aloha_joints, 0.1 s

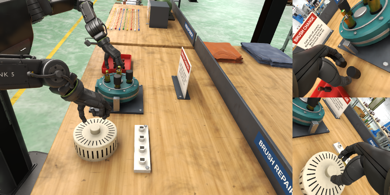R joints 116 56 -124 117 79 -40 30, 506 -172 999, 0 0 -100, 82 58 0, 46, tips 12 10 104, 20 68 105, 6 69 105, -9 33 56, -18 32 50. L joints 112 80 -128 136 48 -53 60, 423 262 947, 0 0 -100, -98 18 0, 40, tips 13 -13 104, 20 -65 105, 5 -66 105, -9 -34 56, -18 -33 50. Torso joints 727. Base. Camera 731 -655 1435, -12 82 -56, 98 19 7
[1.955, 1.399, -2.234, 2.377, 0.838, -0.926, 1.052, 0.50, 0.013, -0.013, 0.104, 0.020, -0.065, 0.105, 0.005, -0.066, 0.105, -0.009, -0.034, 0.056, -0.018, -0.033, 0.050, 2.026, 0.982, -2.162, 2.037, 1.384, -0.690, 0.532, 0.56, 0.012, 0.010, 0.104, 0.020, 0.068, 0.105, 0.006, 0.069, 0.105, -0.009, 0.033, 0.056, -0.018, 0.032, 0.050, 0.727, 0.000, 0.000, 0.000]

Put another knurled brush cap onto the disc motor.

[1.942, 1.398, -2.230, 2.375, 0.829, -0.922, 1.055, 0.50, 0.014, -0.012, 0.104, 0.020, -0.065, 0.105, 0.005, -0.066, 0.105, -0.009, -0.034, 0.056, -0.018, -0.033, 0.050, 2.026, 0.982, -2.162, 2.036, 1.385, -0.690, 0.531, 0.56, 0.012, 0.010, 0.104, 0.020, 0.068, 0.105, 0.006, 0.069, 0.105, -0.009, 0.033, 0.056, -0.018, 0.032, 0.049, 0.727, 0.000, 0.000, 0.000]
